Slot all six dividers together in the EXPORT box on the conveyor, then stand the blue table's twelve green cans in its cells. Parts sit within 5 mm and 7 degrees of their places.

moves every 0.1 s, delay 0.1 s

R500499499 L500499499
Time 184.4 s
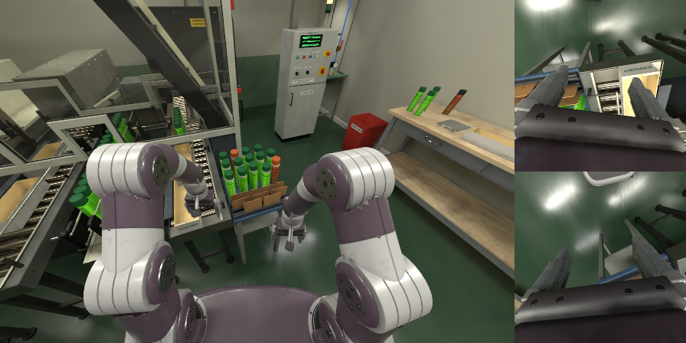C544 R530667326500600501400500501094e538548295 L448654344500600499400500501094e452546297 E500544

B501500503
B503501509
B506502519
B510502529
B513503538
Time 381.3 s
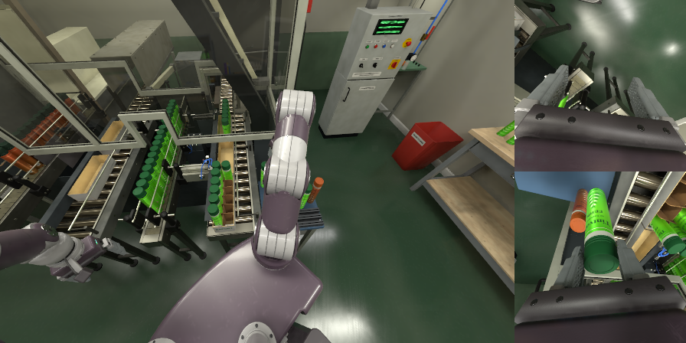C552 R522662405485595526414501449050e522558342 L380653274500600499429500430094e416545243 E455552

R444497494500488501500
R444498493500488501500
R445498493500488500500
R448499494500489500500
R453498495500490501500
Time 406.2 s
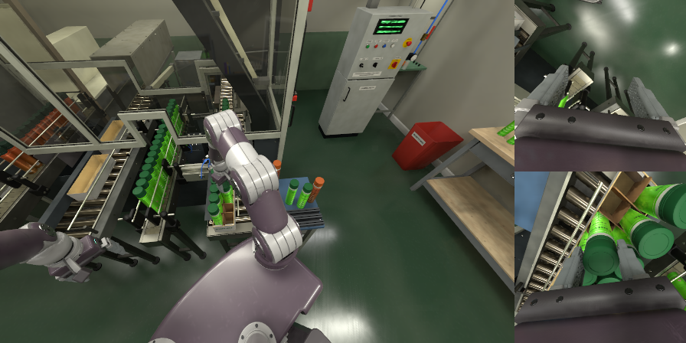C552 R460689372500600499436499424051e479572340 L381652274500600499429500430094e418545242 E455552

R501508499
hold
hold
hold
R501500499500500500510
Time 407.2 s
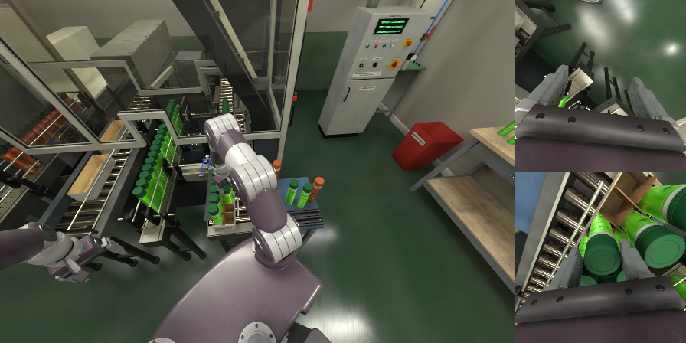C552 R460693372500600499436499424059e478575342 L381652274500600499429500430094e418545242 E455552

R501480499
R501468499
R507466500500500500507
R517473501
R531484503
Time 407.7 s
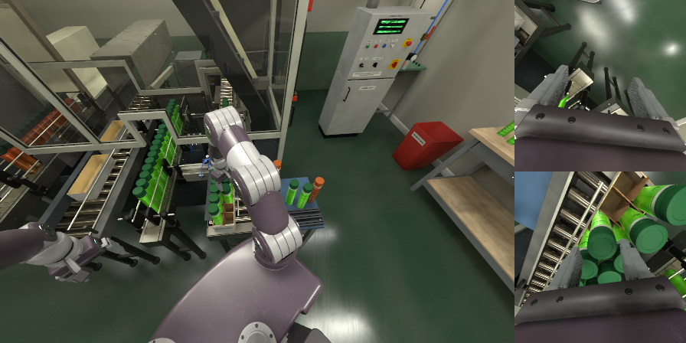C552 R461682372500600500436500424065e481567338 L381652274500600499429500430094e418545242 E455552

R543494506
R551500508500500499500
R554502508
R555503508499500498500
R555504507
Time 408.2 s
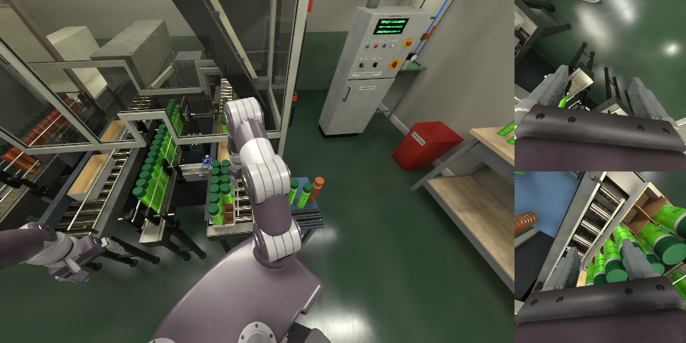C552 R483679375500600500435500424066e494562340 L381652274500600499429500430094e418545242 E455552

R554505507
R554506508
R554508508
R554509508
R553510508500500498500
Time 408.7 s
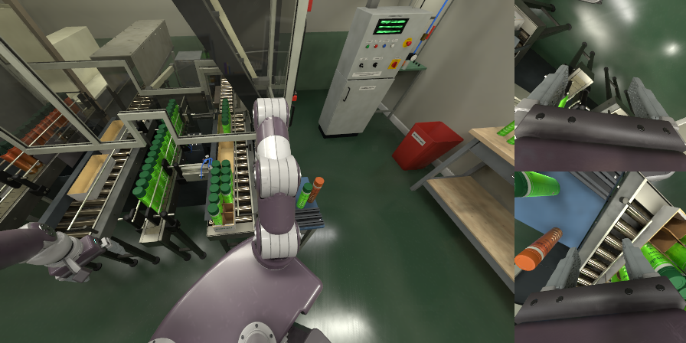C552 R511682380501600498436499424066e511564345 L381652274500600499429500430094e417545242 E455552

R553510508
R553510507
R554510507
R552510508
R548510507500499498500
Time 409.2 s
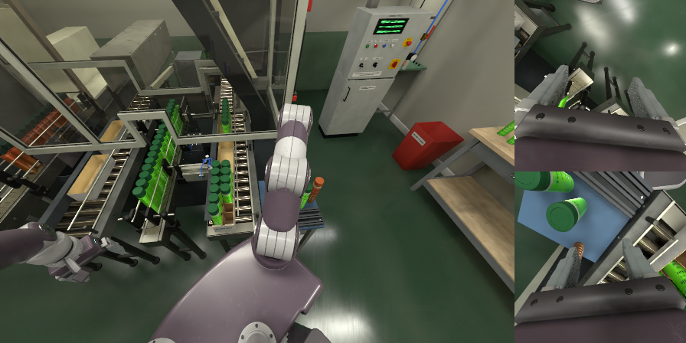C552 R539687384502600498436499423066e529571348 L381651274500600499429500430094e417545242 E455552

R538508505
R526505503
R514502501
R506500500
hold
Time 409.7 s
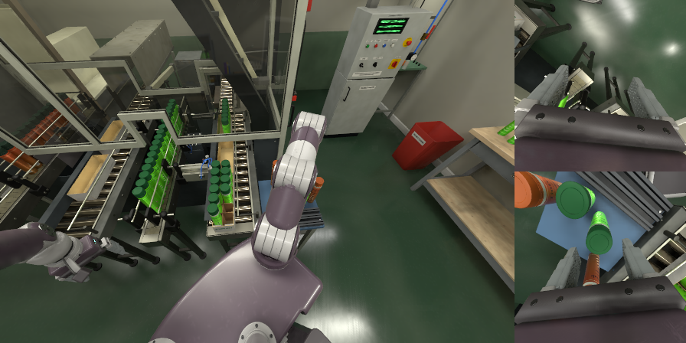C552 R556691387503600497436500423066e538578349 L380651274500600499429500430094e417545242 E455552

hold
hold
R500503499
R500508499
R500515498
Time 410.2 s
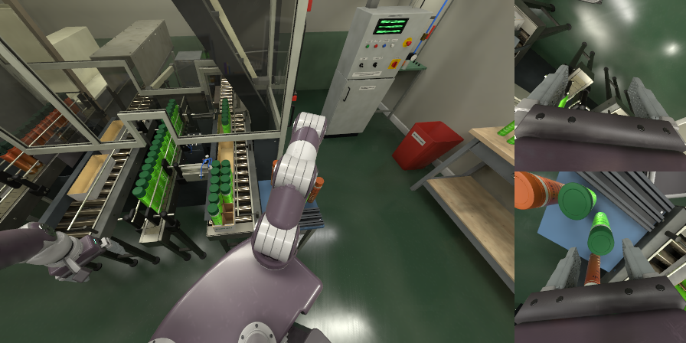C552 R556692387504600497436500423066e539579350 L380651274500600499429500430094e417545242 E455552

R500521498
R500525498
R501524499
R501518499
R500511499
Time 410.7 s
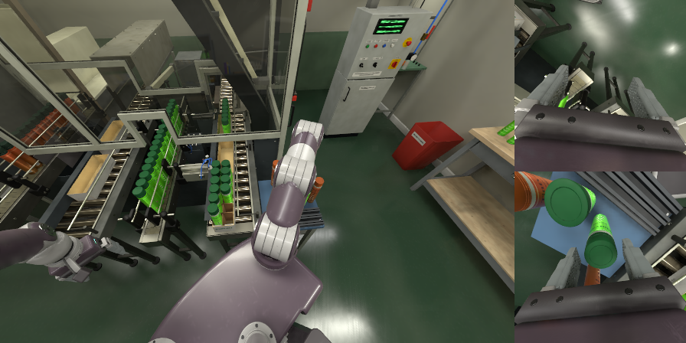C552 R556703387503600497436500423066e540588352 L380651274500600499429500430094e417545242 E455552

R500504499
hold
hold
R500499498500500500460
R500499498500500500460
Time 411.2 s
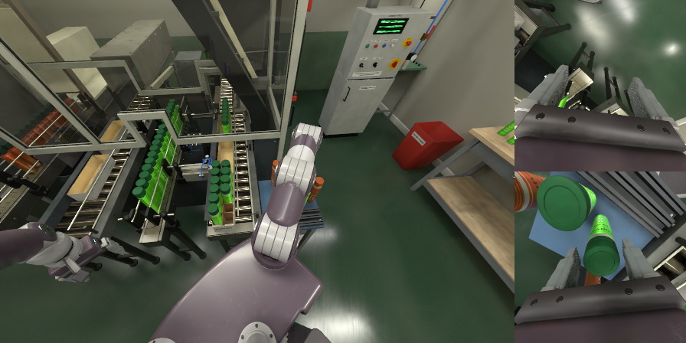C552 R557706387504600497436500423066e540591353 L380651274500600499429500430094e417545242 E455552

R500499499500500500460
R500499499500500500490
R500499499500500500490
R500499498500500500490
hold
hold
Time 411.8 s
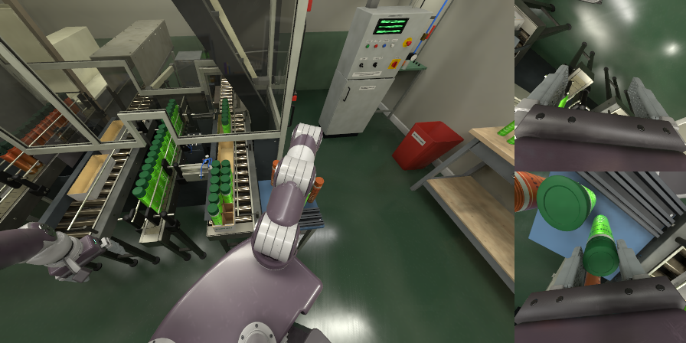C552 R557706387504600497436500423050e540591353 L380651274500600499429500430094e417545242 E455552

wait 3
R500492499
R500484499
R500470499
R500457499
R500447499
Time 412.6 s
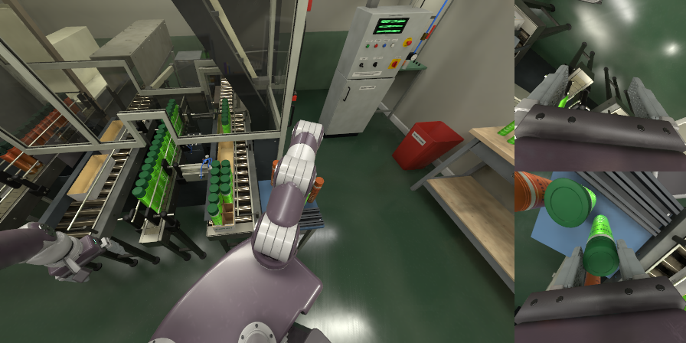C552 R556701386504600497436500423050e539586351 L380651274500600499429500430094e417545242 E455552

R499444499
R499443498
R497444498
R488450495
R476459490
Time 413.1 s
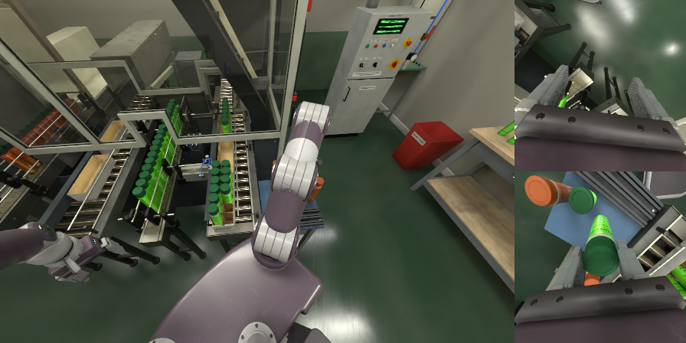C552 R556673387504600497436500423050e536565343 L380651274500600499429500430094e417545242 E455552

R462472485
R452484482
R448494480
R447497480
R447498479500501501500
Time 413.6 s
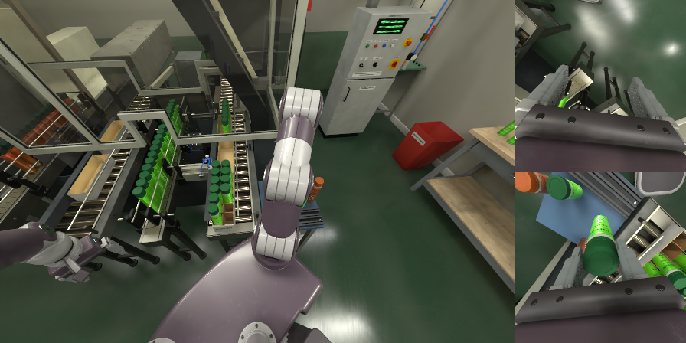C552 R536661380504600498436501423050e524553335 L380652274500600499429500430094e417545242 E455552

R448498479
R448499479
R447498480
R447498480499500500500
R447499479
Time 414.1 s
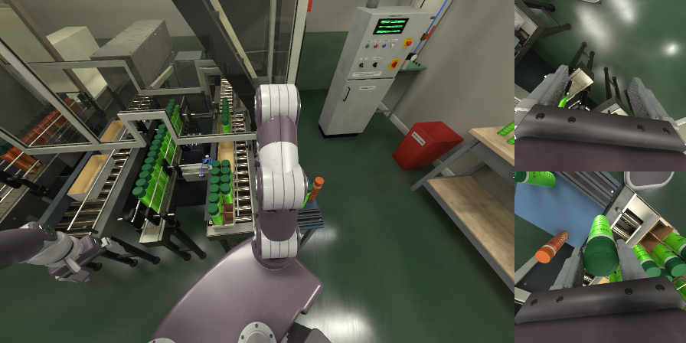C552 R509661371504600498436501423050e509548329 L381651274500600499429500430094e417545242 E455552

R447499480
R448499480
R452498481
R457498483
R468499487
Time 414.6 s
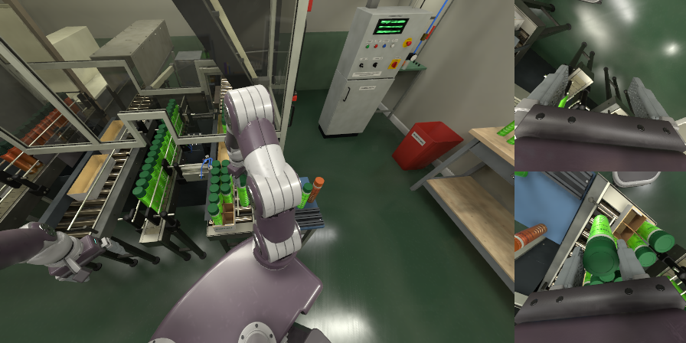C552 R482661361505600497436501424050e496548324 L381652274500600499429500430094e418545242 E455552

R479499492
R490499496
hold
hold
hold
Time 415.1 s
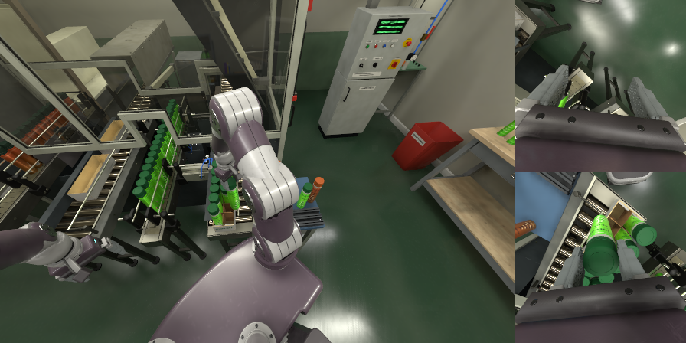C552 R472661358504600497436500423050e491548323 L381652274500600499429500430094e418545242 E455552

R500504498
R499511498500501501500
R496514498
R491514498
R484509497
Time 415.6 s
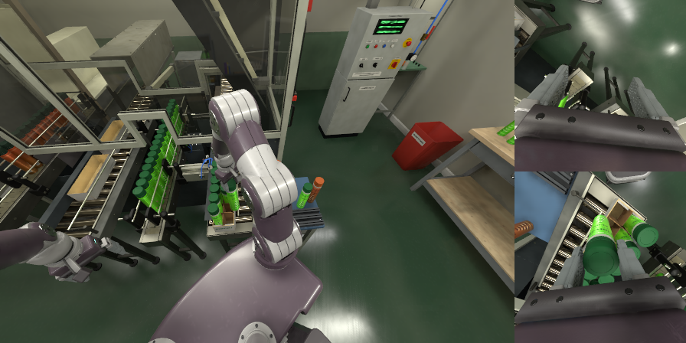C552 R471665358503600497435500424050e489551325 L381652274500600499429500430094e418545242 E455552

R480504497
R480500498
R484501497500500500500
R491504498
R498509498
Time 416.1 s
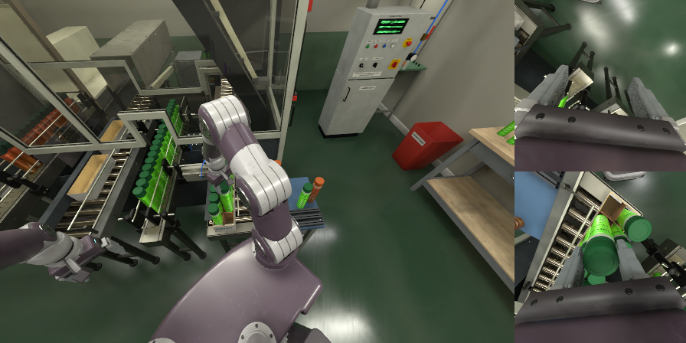C552 R462669357503600497435500424050e483554326 L381652274500600499429500430094e418545242 E455552

R501511499
R501513500
R502518500
R502525500
R502530500
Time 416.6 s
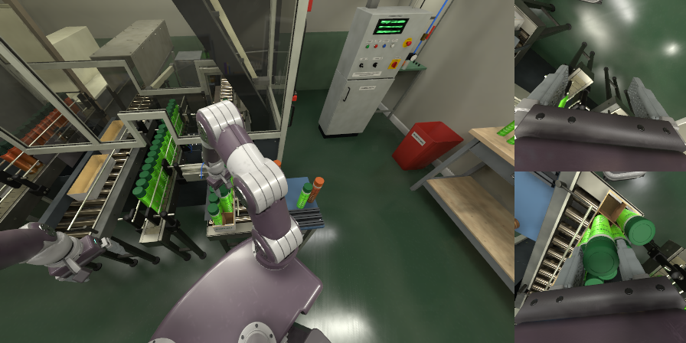C552 R461676357503600497435500424050e480559329 L381652274500600499429500430094e418545242 E455552

R502531500
R502525499
R502518499
R501511499
R501508499
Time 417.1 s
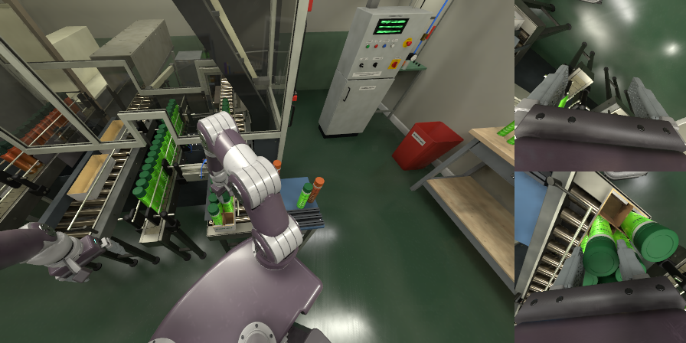C552 R462691357503600497435499424050e477570335 L381652274500600499429500430094e418545242 E455552

hold
R501500499
hold
hold
R501500499500500500510
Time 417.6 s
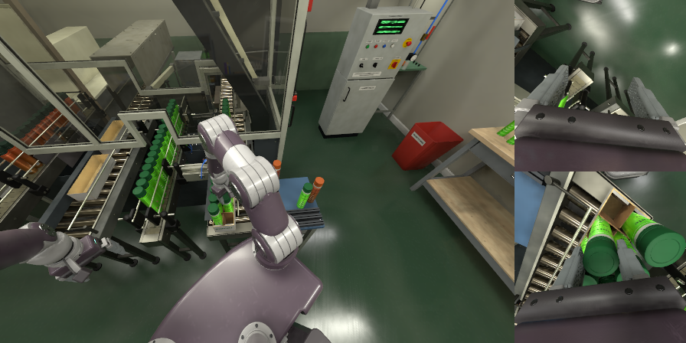C552 R462693358503600497435499424050e476572336 L381652274500600499429500430094e418545242 E455552

R501500499500500500508
hold
hold
R500495499
R500489499
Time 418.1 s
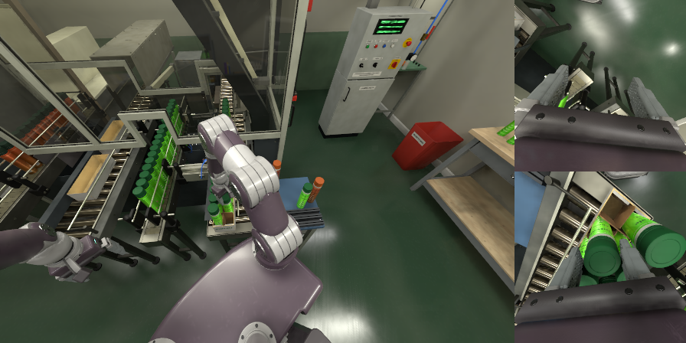C552 R462693357503600497435499424058e476572336 L381652274500600499429500430094e418545242 E455552

R501479499
R503467499
R509465501500500500507
R521474503
R535487506
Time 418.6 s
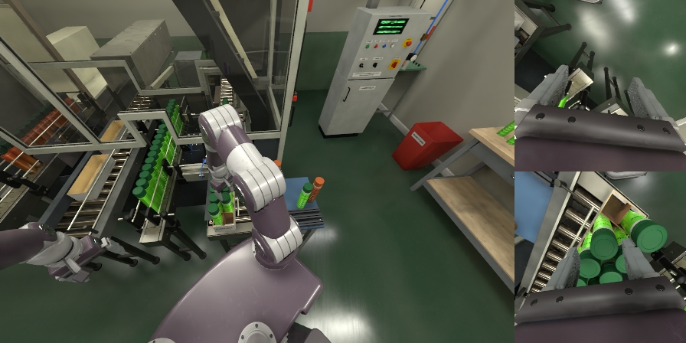C552 R464680358503600497435500424065e480563332 L381652274500600499429500430094e418545242 E455552

R547496509
R555500511499500499500
R557501511
R557502510
R557503510500500498500
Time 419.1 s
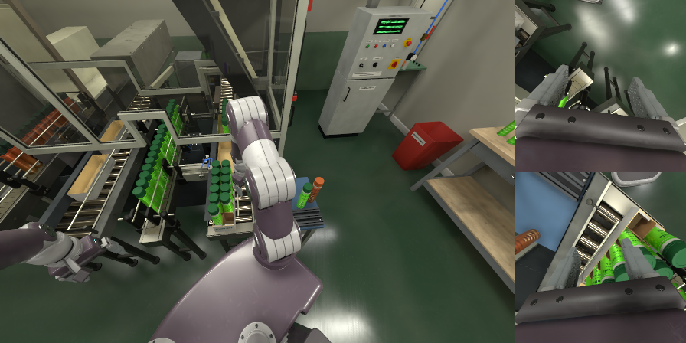C552 R489679363503600496435499424065e495559335 L381652274500600499429500430094e418545242 E455552

R557503510
R556504510
R556506510
R557507511500499498500
R557508511
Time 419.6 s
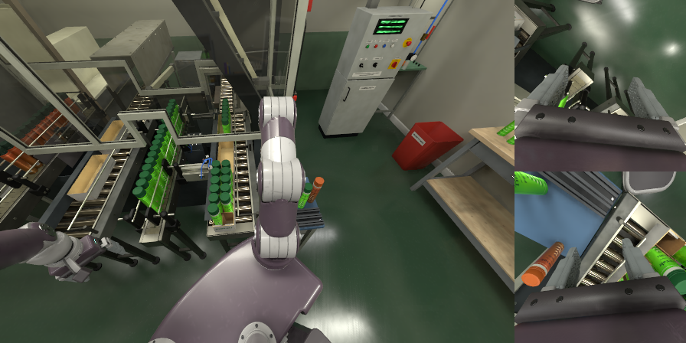C552 R519681369504600495435499424065e513561341 L381652274500600499429500430094e417545242 E455552

R556509511
R556509510
R556509510
R556509511500500498500
R556509511
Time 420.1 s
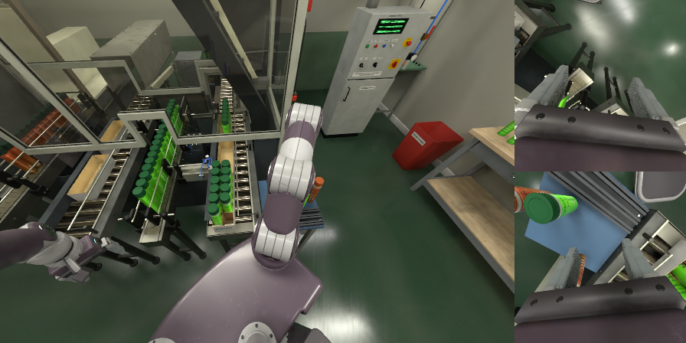C552 R545686374504600495436499423065e532568344 L380651274500600499429500430094e417545242 E455552

R554509510
R551508509
R542506507501499498500
R530504505
R516502502
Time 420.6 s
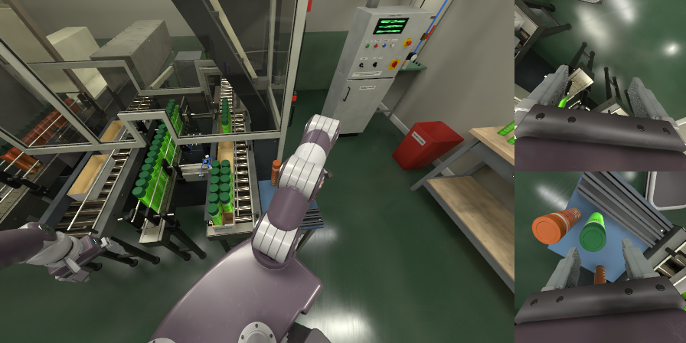C552 R572691379506600494436499423065e546578345 L380651274500600499429500430094e417545242 E455552

R506500500
hold
hold
hold
R501504499
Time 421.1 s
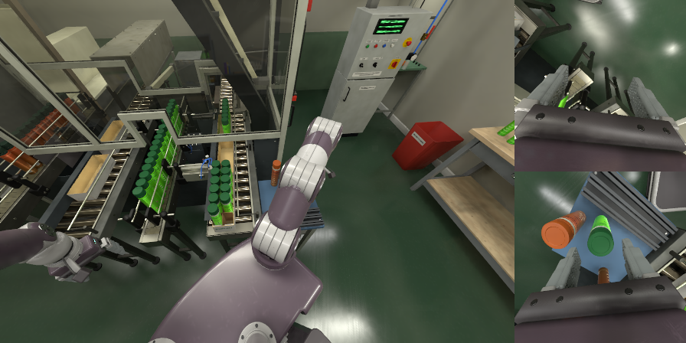C552 R575691380507600495436500423065e549580345 L380652274500600499429500430094e417545242 E455552

R501509499
R500516499
R500521498
R500524498
R500523499
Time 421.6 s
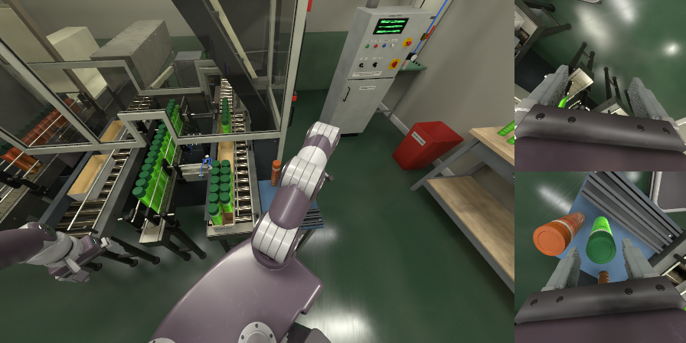C552 R575699380507600495436500423065e550585347 L380651274500600499429500430094e417545242 E455552

R500518499500500500500
R500511498
R500505498
hold
hold
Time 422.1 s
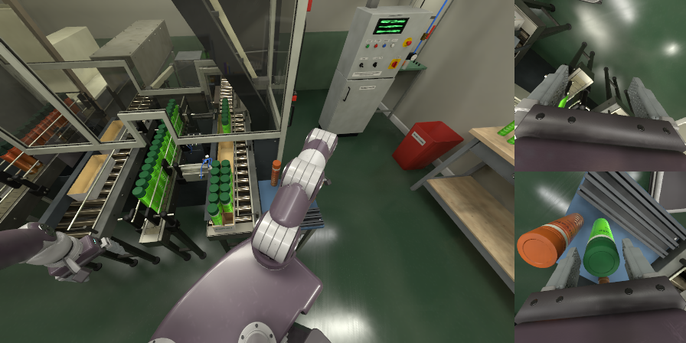C552 R575706380507600494436500423065e551592348 L380651274500600499429500430094e417545242 E455552

R500498499500500500460
R500498499500500500460
R500499499500500500460
R500499499500500500490
R500499499501500500490
R500499498501500500490
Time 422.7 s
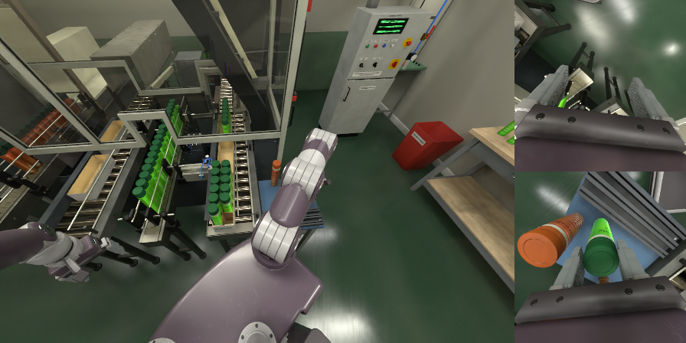C552 R575706380507600494436500423051e551592349 L380651274500600499429500430094e417545242 E455552

hold
R500499499
hold
hold
hold
R500493499
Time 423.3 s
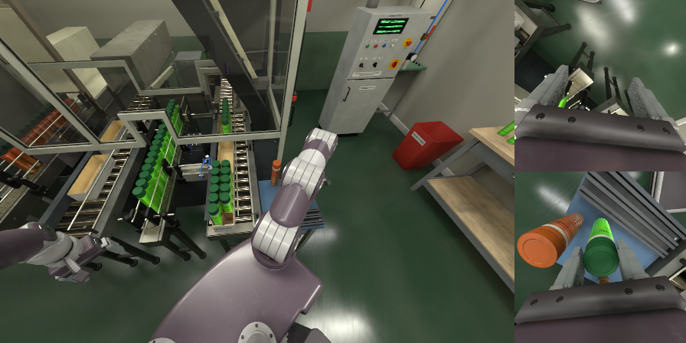C552 R575706380507600494436500423051e551592348 L380651274500600499429500430094e417545242 E455552

R500485499
R500471499
R500459499
R500449499
R499445499
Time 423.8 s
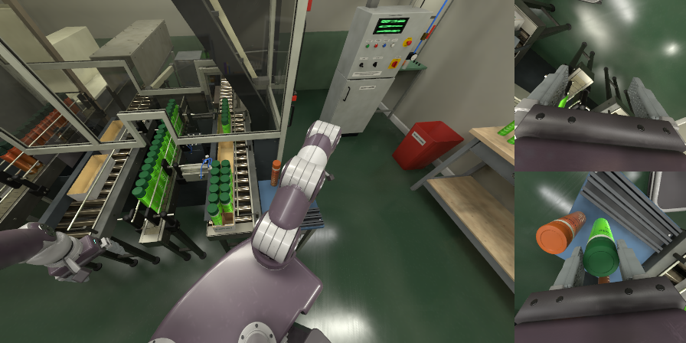C552 R575693380507600495436500423051e549584346 L380651274500600499429500430094e417545242 E455552

R499444498
R498446498
R490450495
R480456491
R466470486499501500500
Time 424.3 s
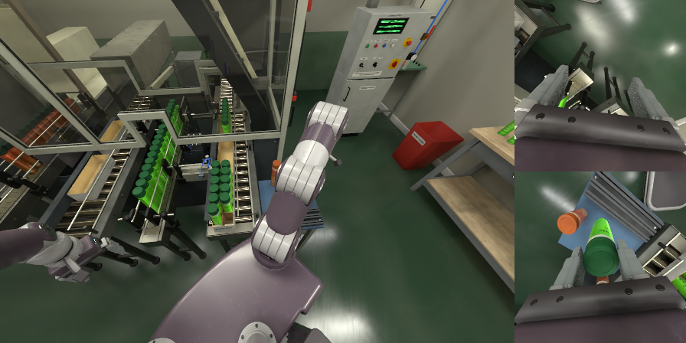C552 R572667379507600495436501423051e544564338 L380651274500600499429500430094e417545242 E455552

R455482482
R450492479
R449496479
R449498479e475484492 Le500501500
R449498479
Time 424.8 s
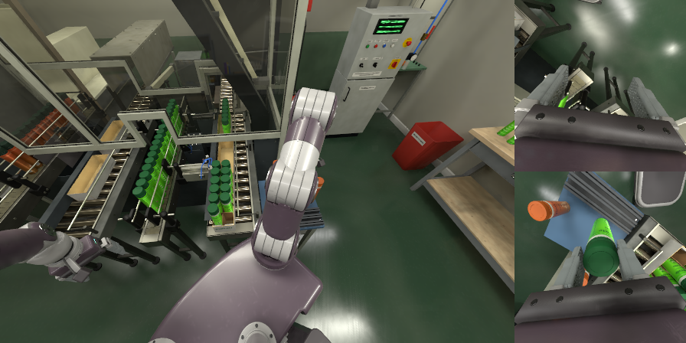C552 R549661371507600495436501424051e531552331 L380652274500600499429500430094e417545242 E455552

R449498478
R449499478
R449499478
R449498478
R449498478
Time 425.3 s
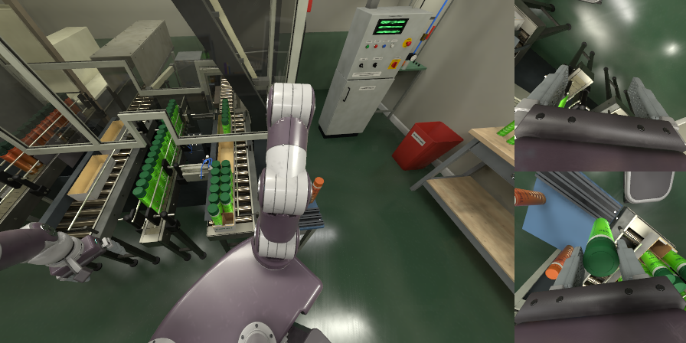C552 R523661361507600495436501424051e517546326 L380652274500600499429500430094e417546242 E455552

R449499479
R450499479
R450499478
R450499479500501501500
R450499479
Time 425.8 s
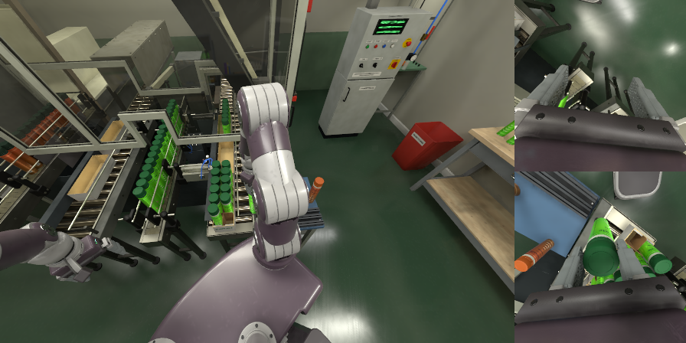C552 R496661351507600495435501424051e504544320 L381652274500600499429500430094e418546242 E455552

R453498480
R458498482
R470499487499500500500
R481499492
R492499496
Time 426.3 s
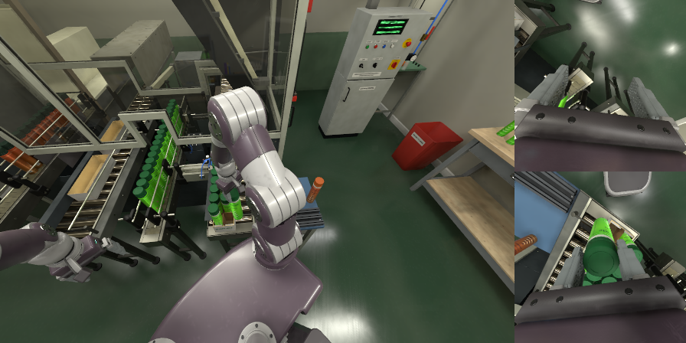C552 R475661343507600494435501424051e492545316 L381652274500600499429500430094e418546242 E455552

R498499498
hold
hold
R500503498500500501500
R498509498
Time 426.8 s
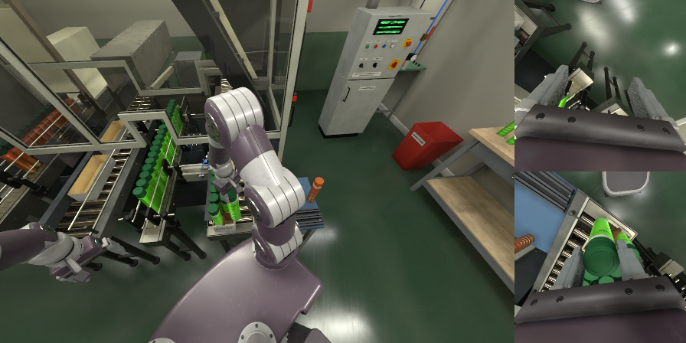C552 R474661343507600494435500424051e491545316 L381652274500600499429500430094e418546242 E455552

R496514498
R493515499
R487510500
R481504500
R480500501
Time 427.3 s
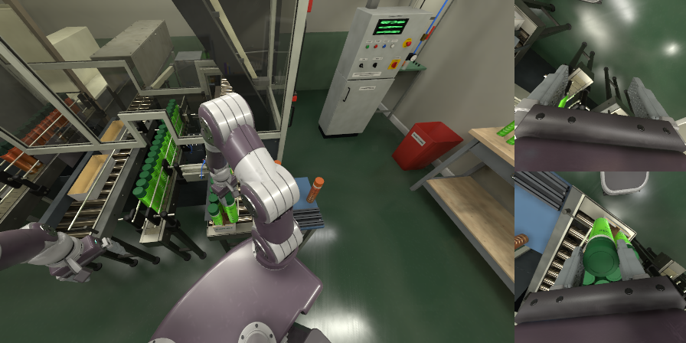C552 R469668342506600494435499424051e486549319 L381652274500600499429500430094e418546242 E455552

R484500502
R489502502
R493504502
R497507501
R499509500
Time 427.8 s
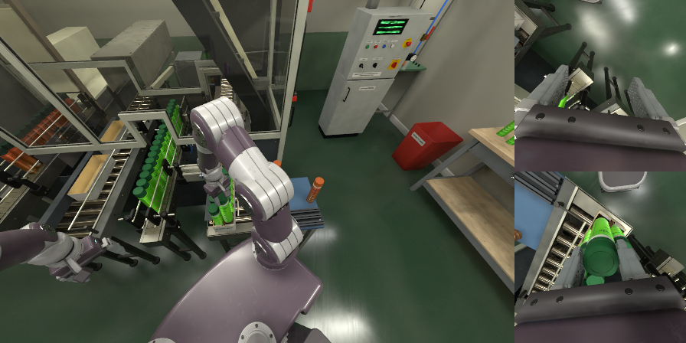C552 R462670344506600494435499424051e482552321 L381652274500600499429500430094e418546242 E455552

R501509499
R501508499
hold
R501500499
hold
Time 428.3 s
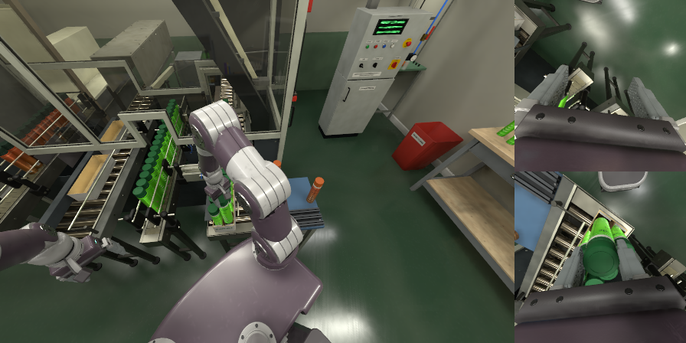C552 R462674344506600494435499424051e480555323 L381652274500600499429500430094e418546242 E455552

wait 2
R501503499
R501510498
R502519498
R502526499
R502529498
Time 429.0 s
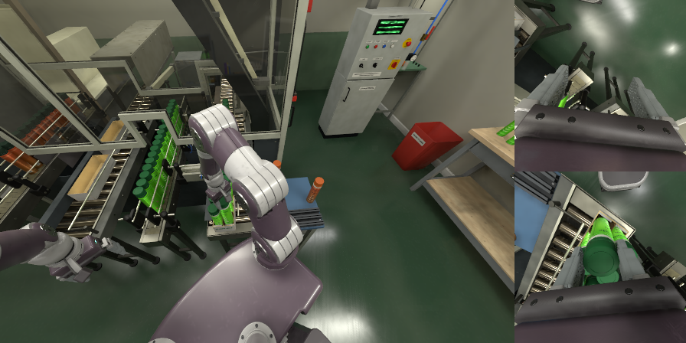C552 R462681344506600494435499424051e478559325 L381652274500600499429500430094e418546242 E455552

R502526498
R502519498
R501512499
R501508499
R501506498
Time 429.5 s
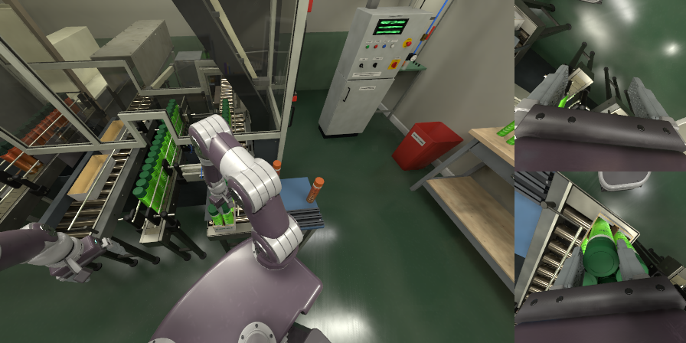C552 R463692343506600494435499424051e474568330 L381652274500600499429500430094e418546242 E455552

R501503499
hold
hold
R501499499
hold
hold
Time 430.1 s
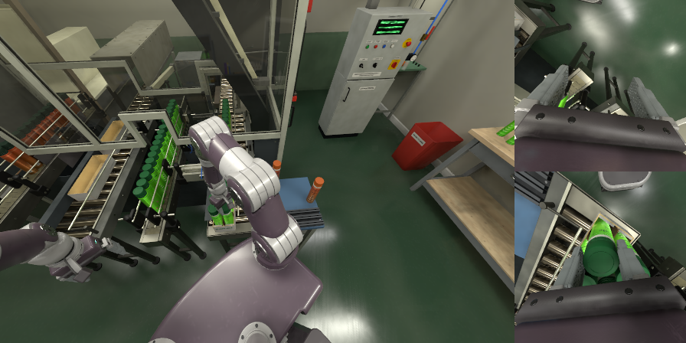C552 R463693343506600494435499424051e473570331 L381652274500600499429500430094e418546242 E455552

hold
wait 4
R501499499500500500510
R501499499500500500508
hold
hold
